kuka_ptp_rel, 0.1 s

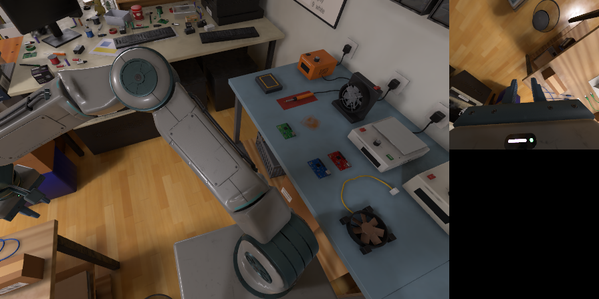R joints -25 54 64 87 -54 66 38, 337 526 1063, 6 10 -99, -87 50 0, 29. Torso joints 609. Base. Head -17 54. Camera -6 128 1611, 56 -17 -81, -29 -96 0

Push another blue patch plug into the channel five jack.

PTP_REL {A1 -0.09, A2 -0.08, A3 -0.01, A4 0.11, A5 -0.02, A6 -0.03, A7 0.17}
SET_base({forward 30.5, left 0.5, turn_left 2.44})
